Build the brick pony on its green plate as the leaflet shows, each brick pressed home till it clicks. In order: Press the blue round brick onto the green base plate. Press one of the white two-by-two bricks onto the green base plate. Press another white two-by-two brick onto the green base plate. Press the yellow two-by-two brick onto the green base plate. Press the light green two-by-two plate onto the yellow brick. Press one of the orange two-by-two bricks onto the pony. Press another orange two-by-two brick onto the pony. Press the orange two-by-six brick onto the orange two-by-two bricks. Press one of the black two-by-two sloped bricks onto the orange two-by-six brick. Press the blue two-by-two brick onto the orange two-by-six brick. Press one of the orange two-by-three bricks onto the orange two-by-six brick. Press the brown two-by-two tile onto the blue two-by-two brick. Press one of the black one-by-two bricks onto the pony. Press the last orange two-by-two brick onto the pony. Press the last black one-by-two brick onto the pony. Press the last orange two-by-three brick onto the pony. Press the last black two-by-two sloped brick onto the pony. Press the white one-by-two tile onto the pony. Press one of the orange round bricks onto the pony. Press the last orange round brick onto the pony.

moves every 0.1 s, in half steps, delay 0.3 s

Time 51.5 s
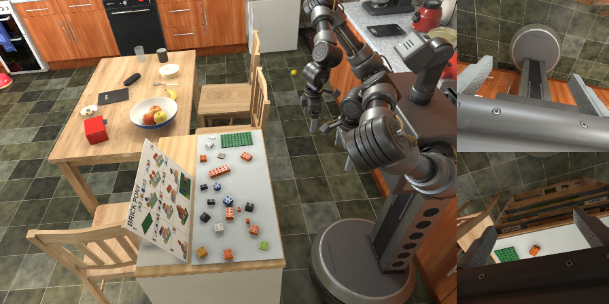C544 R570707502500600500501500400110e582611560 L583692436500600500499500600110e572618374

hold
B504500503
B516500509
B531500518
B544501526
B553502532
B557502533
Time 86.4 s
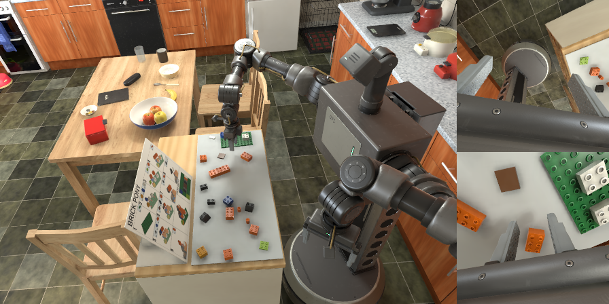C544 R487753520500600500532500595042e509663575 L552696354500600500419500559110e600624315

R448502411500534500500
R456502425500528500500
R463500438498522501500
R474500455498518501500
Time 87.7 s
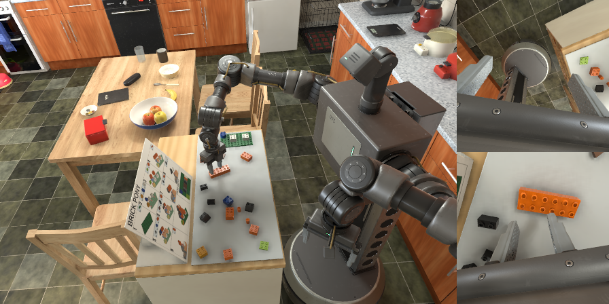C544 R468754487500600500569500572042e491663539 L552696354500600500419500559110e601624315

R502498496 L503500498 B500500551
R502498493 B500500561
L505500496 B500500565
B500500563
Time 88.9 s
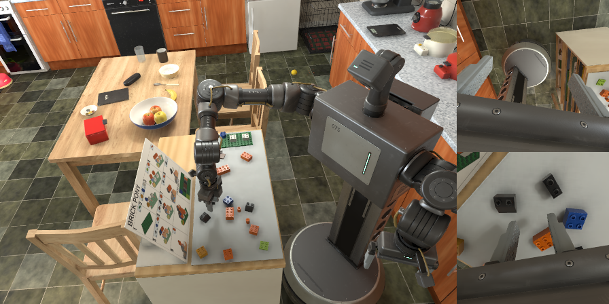C544 R467754439500600500543500590042e472663496 L588697339500600500405500530110e647624317

hold
hold
hold
R496500481500506500500
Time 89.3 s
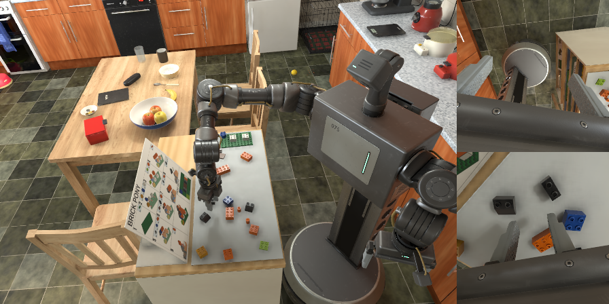C544 R467754440500600500543500590042e472663496 L588696339500600500405500530110e646624317

R490498457500514500500
R486498431500524500500e512488426
R481498414500530500500e519488408
R477496402501532502500
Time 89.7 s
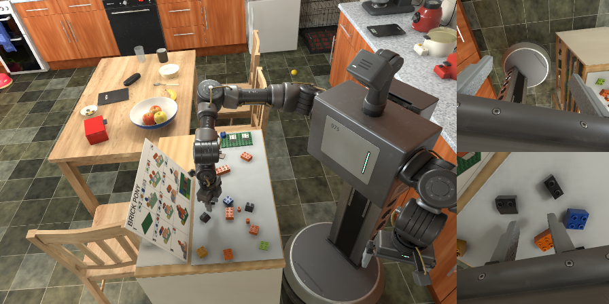C544 R466754437500600500545500589042e472663495 L588696340500600500405500530110e646624317

R477496402500534500500
R477498402498534501500
R478500407498532501500
R481506414501530502500
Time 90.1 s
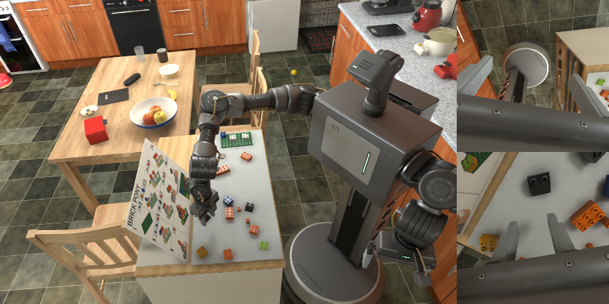C544 R462754422500600500561500579042e476662477 L588697339500600500405500530110e646624317

R483512428501526502500
R488518447498520501500
R490522467498514501500
R492522486498508501500
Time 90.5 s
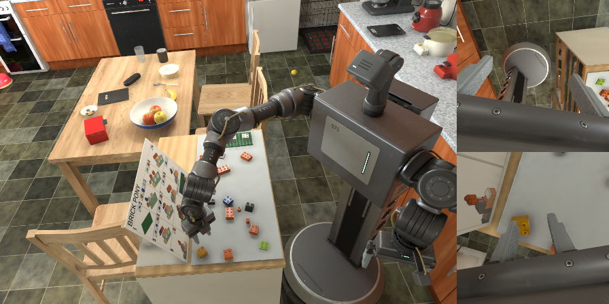C544 R458754401501600501579499561042e485667455 L588696339500600500405500530110e646624317

R495516496498504501500
R497508500
hold
hold
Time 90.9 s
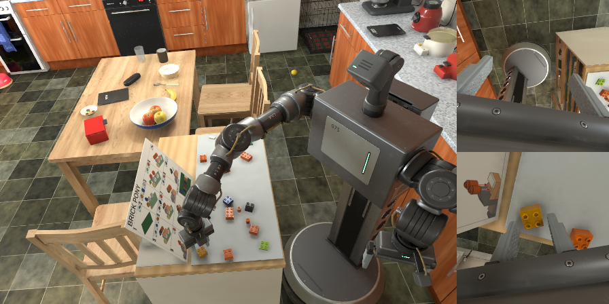C544 R456758395500600500584500554042e492674444 L588696339500600500405500530110e646624317

hold
hold
R500508500
R502518499503500500500
R503524498
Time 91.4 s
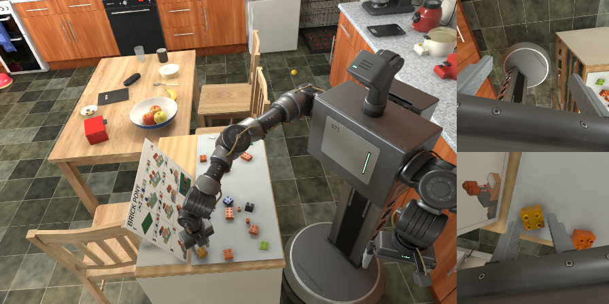C544 R456759395500600500584500554042e492675444 L588697339500600500405500530110e646624317

R500522497
R500518500
R500510500
R500504500
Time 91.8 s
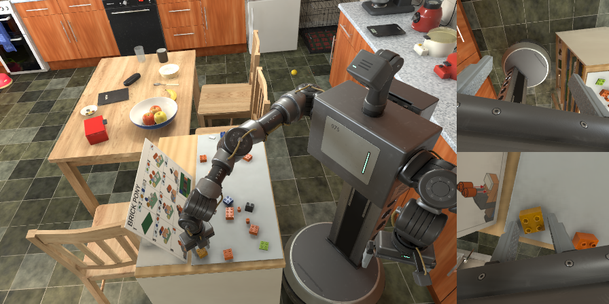C544 R456762394500600501584500554042e494677442 L588696339500600500405500530110e646624317

hold
R500500500498500501460
hold
hold
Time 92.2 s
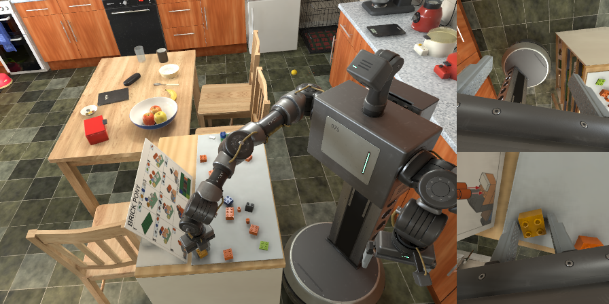C544 R456764394500600501584500554042e494679441 L588696339500600500405500530110e646624317

hold
hold
hold
R500486500
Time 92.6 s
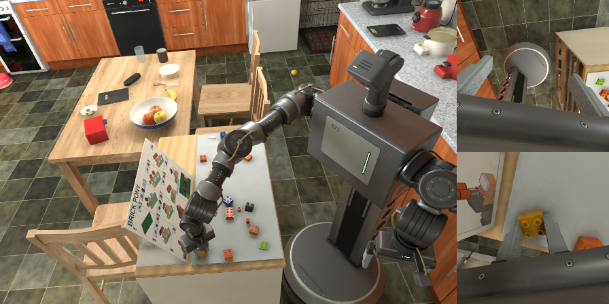C544 R456765394499600500584500554031e493679442 L588696339500600500405500530110e646624317

R500474500
R500468500
R501476502
R501486502
hold
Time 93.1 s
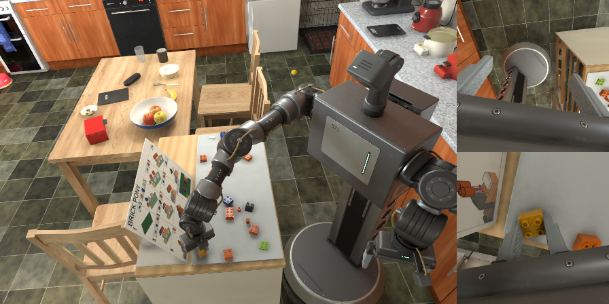C544 R456762394499600500584501554031e493677442 L588697339500600500405500530110e646624317

hold
hold
R500498500 L500496500
R500488500e503486498 L500488500e500488500
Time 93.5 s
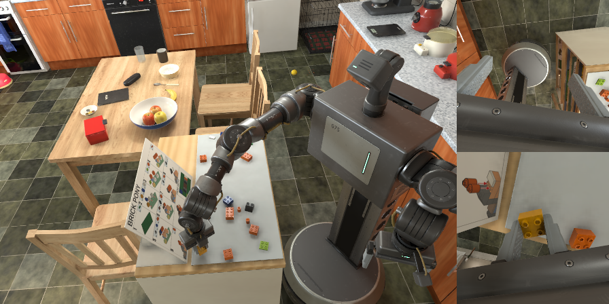C544 R456759394499600500584500554031e493675443 L588697339500600500405500530110e646624317

R500474500e502472499 L500476500e500474500
R500460500e502460499 L501462502e500462500
R501452502e500456500 L501452502e501456502
R501446502e500450500 L501444502e502452503
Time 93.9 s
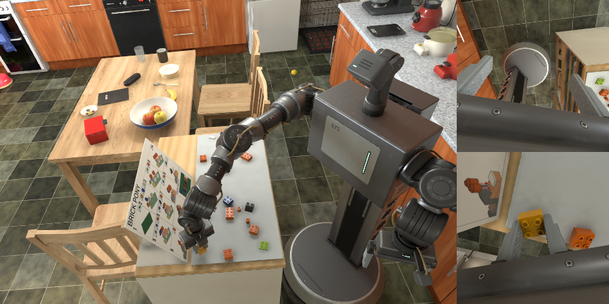C544 R456757394499600500584500554031e493674443 L587695339500600500405500530110e646623317

R501450502e500450500 L500450500e501454502
R501456502e502456499 L500456500e500456500
R498456501e502456499 L500456500e498456501
R498456501e502456499 L500456500e500456500
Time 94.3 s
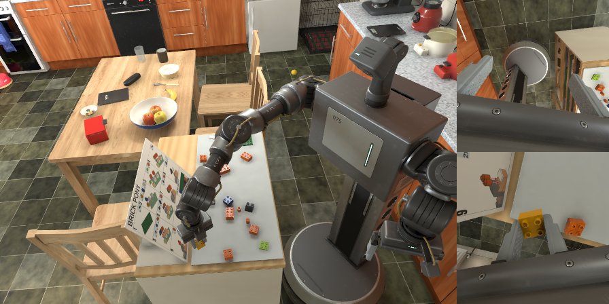C544 R456747394499600500584500554031e493665443 L588685339500600500405500530110e646614318

R500456500e502456499 L498456501e499456498
R500454500e502454499 L501454502e500456500
R500456500e502454499 L501454502e500456500
R501456502e500454500 L500456500e500456500
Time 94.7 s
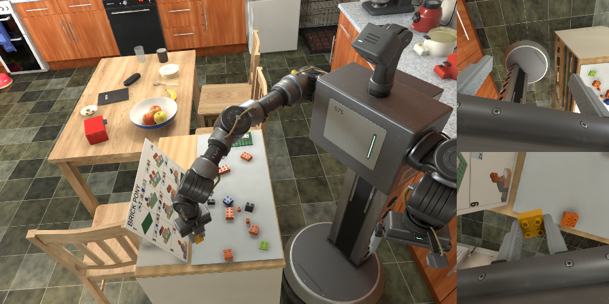C544 R456738394499600500584500554031e493655443 L588676339500600500405500530110e646605318

R501456502e500456500 L500458500e500456500
R500456500e502456499 L500456500e500456500
R500458500e502456499 L500456500e500456500
R500462500e502458499 L500462500e499458498
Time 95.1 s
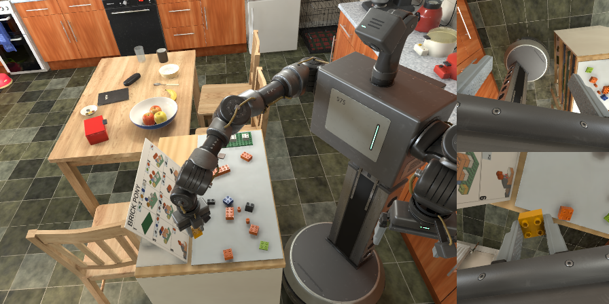C544 R456730394499600500584500554031e493646443 L588667339500600500405500530110e646596318

R500468500e502464499 L500470500e498462497
R500482500e502480499 L501484502e498478497
hold
hold
